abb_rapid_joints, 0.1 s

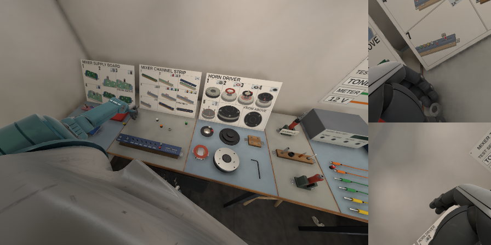R joints 9 44 20 106 121 -59 36, 438 -300 448, 0 100 10, 100 0 2, 96, tips 15 -12 123, 21 106 124, 4 106 125. L joints 0 55 -2 64 41 -37 30, 378 662 15, 0 0 -100, -76 -65 0, 26, tips 15 -26 124, 24 -67 125, 6 -67 125. Torso joints 429. Base. Head 35 50. Camera 96 44 641, 53 37 -77, 57 -82 0
T_ROB_R: MoveAbsJ [9.4,43.8,20.1,105.7,121.3,-58.8,36.4], vmax, fine, tool0;
T_ROB_R: g_MoveTo 96.0;
T_ROB_R: Set_thumb [15.0,-12.0,123.1];
T_ROB_R: Set_index [21.2,105.6,124.3];
T_ROB_R: Set_middle [4.0,106.3,125.3];
T_ROB_L: MoveAbsJ [-0.1,54.8,-1.6,63.5,40.5,-37.0,30.3], vmax, fine, tool0;
T_ROB_L: g_MoveTo 25.9;
T_ROB_L: Set_thumb [15.2,-26.3,124.1];
T_ROB_L: Set_index [23.7,-67.4,125.0];
T_ROB_L: Set_middle [6.1,-67.1,124.9];
Set_torso [429.0];
Set_base [0.0,0.0,0.0];
Set_head [35.0,50.0];

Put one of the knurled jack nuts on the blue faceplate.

T_ROB_R: MoveAbsJ [9.4,43.8,20.1,105.7,121.2,-58.7,36.4], vmax, fine, tool0;
T_ROB_L: MoveAbsJ [0.1,54.6,-1.8,63.2,40.5,-36.8,30.1], vmax, fine, tool0;
T_ROB_L: g_MoveTo 19.6;
T_ROB_L: Set_thumb [15.2,-29.3,124.1];
T_ROB_L: Set_index [23.7,-63.4,125.0];
T_ROB_L: Set_middle [6.1,-63.1,124.9];
Set_head [35.1,50.0];
